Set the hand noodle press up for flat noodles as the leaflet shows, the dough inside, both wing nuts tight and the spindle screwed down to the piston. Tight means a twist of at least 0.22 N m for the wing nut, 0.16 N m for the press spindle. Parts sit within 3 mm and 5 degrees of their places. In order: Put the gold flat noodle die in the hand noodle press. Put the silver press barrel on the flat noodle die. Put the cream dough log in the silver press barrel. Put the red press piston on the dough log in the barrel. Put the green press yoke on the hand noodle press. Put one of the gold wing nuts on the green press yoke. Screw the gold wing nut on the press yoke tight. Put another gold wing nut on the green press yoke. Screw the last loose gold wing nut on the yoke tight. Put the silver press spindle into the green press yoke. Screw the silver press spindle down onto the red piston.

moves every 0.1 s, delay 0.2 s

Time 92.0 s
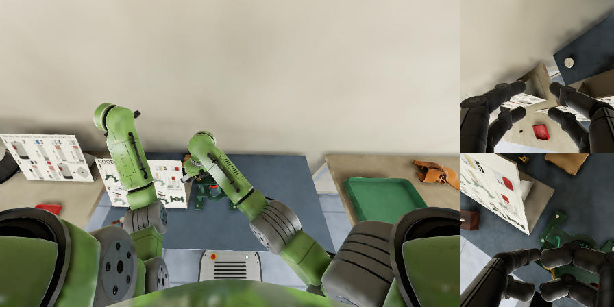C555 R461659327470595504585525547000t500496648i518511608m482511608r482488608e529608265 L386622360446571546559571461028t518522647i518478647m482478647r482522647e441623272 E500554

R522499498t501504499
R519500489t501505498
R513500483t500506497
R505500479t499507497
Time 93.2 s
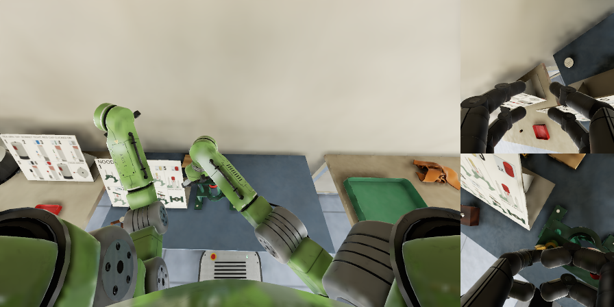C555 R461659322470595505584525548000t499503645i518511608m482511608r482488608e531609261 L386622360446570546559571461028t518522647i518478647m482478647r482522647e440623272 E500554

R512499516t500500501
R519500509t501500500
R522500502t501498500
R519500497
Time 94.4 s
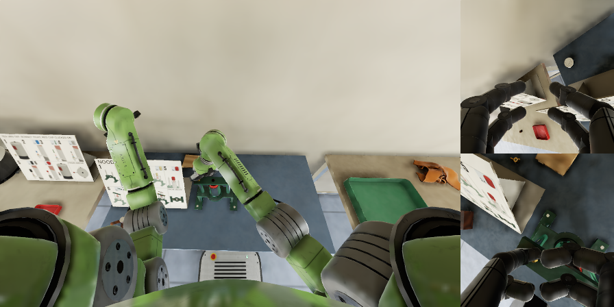C555 R469659328469595505584525548000t501498647i518511608m482511608r482488608e533609263 L386622359446571546559571461028t518522647i518478647m482478647r482522647e441623271 E500554

R493500480
R485500485t499498500
R481500494t499497501
R480500503
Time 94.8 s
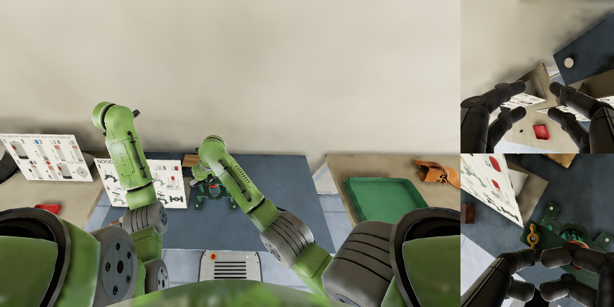C555 R468658321469595505584525548000t500506644i518511608m482511608r482488608e535611258 L386621359446570546559571461028t518522647i518478647m482478647r482522647e440622272 E500554

R484501511
R490500517t500496502
R499499520
R508499519t501498501
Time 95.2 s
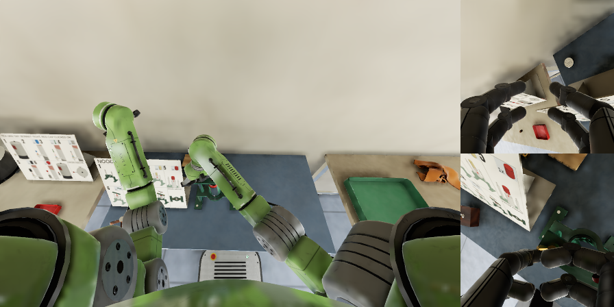C555 R461659323470595504584525548000t499503645i518511608m482511608r482488608e531610262 L386621360446571546559571461028t518522647i518478647m482478647r482522647e441622272 E500554

R516499513t501499500
R521500506t501501499
R521500497
R519499489
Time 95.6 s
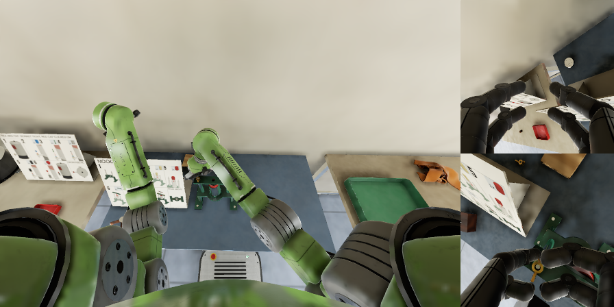C555 R464658329469595505584525548000t500496648i518511608m482511608r482488608e530609266 L387621359446571546559571461028t518522647i518478647m482478647r482522647e441622271 E500554

R513499483
R505500479t499504498
R496500479t499503499
R489500482t499502499
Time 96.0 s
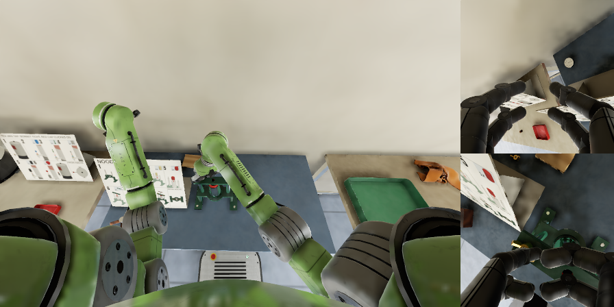C555 R470658325469595505584525547000t501500646i518511608m482511608r482488608e534610261 L386621359446571546559571461028t518522647i518478647m482478647r482522647e441622271 E500554

R483500489
R479501497
R481500506
R486500514t499496502
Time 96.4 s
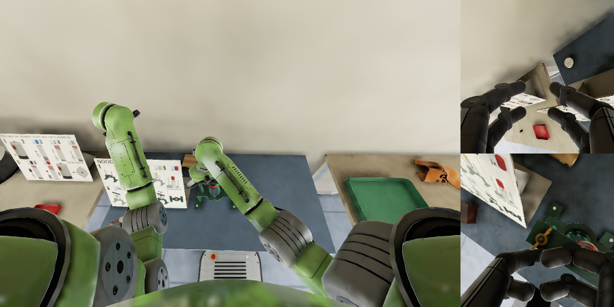C555 R465659320469595505584525548000t501506644i518511608m482511608r482488608e534610258 L386621359446570546559571461028t518522647i518478647m482478647r482522647e440622272 E500554

R494499519t500495502
R503499520t500496502
R511499516t500498501
R519499510t500501500
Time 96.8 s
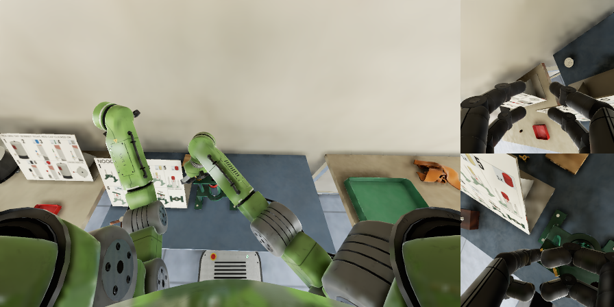C555 R461659326470595504584525548000t500499646i518511608m482511608r482488608e529609264 L386621360446571546559571461028t518522647i518478647m482478647r482522647e441622272 E500554

R518497504
R511494501t501505498
R505489499
R503481499
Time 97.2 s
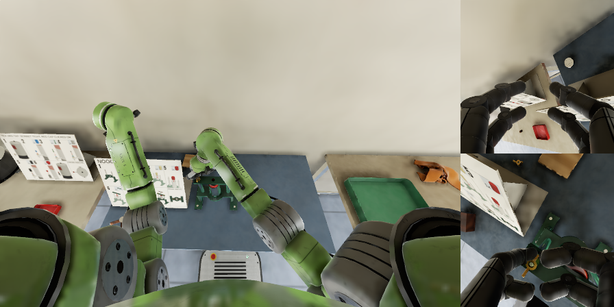C555 R466658330469595505584525548003t500492650i518511608m482511608r482488608e531609265 L387621359446571546559571461028t518522647i518478647m482478647r482522647e441622271 E500554

R503480499t499509496
R502485498t499505498
R501492498t500501500
Rt500499501
